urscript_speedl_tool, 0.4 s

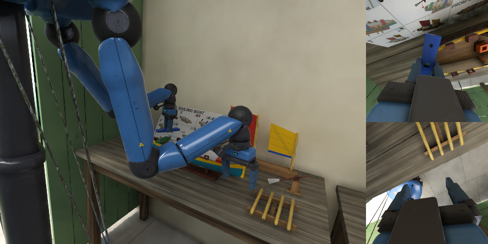R 221 367 650, 14 99 4, 69 -7 -72, 94. L -60 364 1169, 0 100 0, 47 0 -88, 31. Base. Camera 529, 2 26 96, 100 -7 0

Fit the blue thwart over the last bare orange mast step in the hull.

speedl(in_tool([0.000, 0.000, 0.000, 0.00, 0.00, 0.00]), a=5) # right
rq_move(0) # right
speedl(in_tool([0.069, 0.233, -0.007, 0.00, -0.01, -0.67]), a=5) # left
rq_move(255) # left
set_base([0.000, 0.000, 0.000])
